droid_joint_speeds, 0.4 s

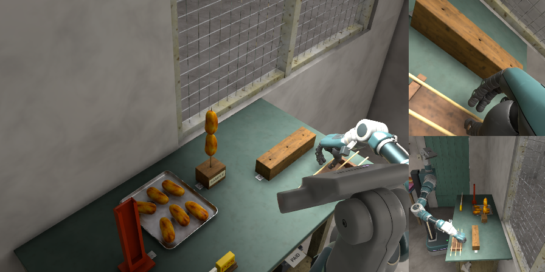R joints -43 62 47 69 93 -53 -38, 310 -696 887, -1 1 -100, 99 -17 -1, 17, tips 15 31 124, 23 62 125, 6 62 125, -10 40 66, -21 39 60. Torso joints 744. Base. Camera 20 372 1930, 45 -59 -67, -80 -60 0

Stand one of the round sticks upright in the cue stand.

[0.00, 0.00, 0.00, -0.01, 0.00, 0.00, -0.01, 0.89, 0.000, 0.010, 0.000, 0.000, -0.010, 0.000, 0.000, -0.010, 0.000, 0.000, 0.000, 0.000, 0.000, 0.000, 0.000, 0.000, 0.000, 0.000, 0.000]
